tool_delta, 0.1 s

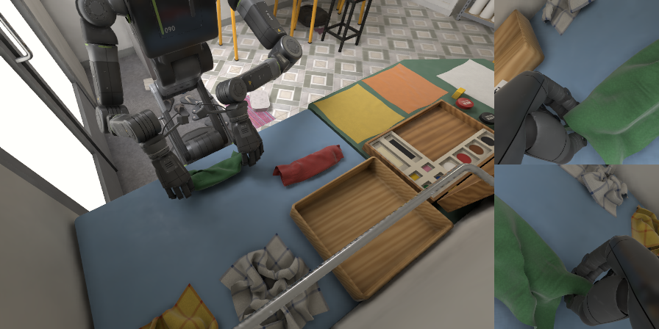R -199 631 355, 2 100 -3, 62 -3 -78, 2, tips 16 41 123, 21 57 125, 4 58 125, -13 54 122, -28 56 109. L -23 631 459, 2 100 -3, -42 3 91, 4, tips 16 -39 122, 21 -57 124, 4 -60 124, -13 -56 122, -27 -58 109. Base. Camera 663, -2 82 57, 100 2 0

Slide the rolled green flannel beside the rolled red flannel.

R502504487495499500499t500506498i499495498m500498499r500498500l500500500 L497498487505499500496t500496499i500503499m500501500r500501500l500501500
